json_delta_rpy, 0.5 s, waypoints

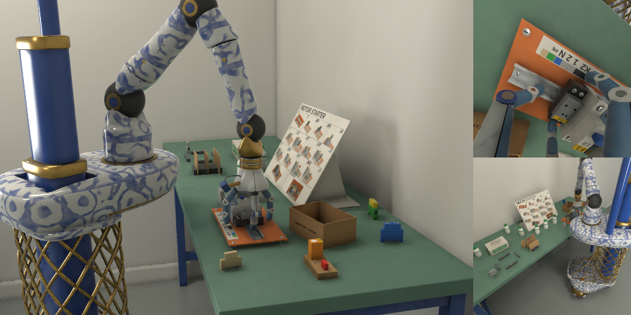R 183 -354 34, -2 1 -100, 57 82 0, 87, tips 0 -23 147, 57 33 146, -57 33 146. Base. Camera -753 -1193 516, 71 67 -24, 68 -73 -2

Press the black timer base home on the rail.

{"arm": {"position": {"x": 18.5, "y": 28.6, "z": 38.9}, "rotation": {"roll": 0.0, "pitch": -0.5, "yaw": 0.0}, "index": {"index_x": -0.6, "index_y": -0.2, "index_z": 0.1}, "middle": {"middle_x": 0.2, "middle_y": 0.1, "middle_z": 0.1}}}
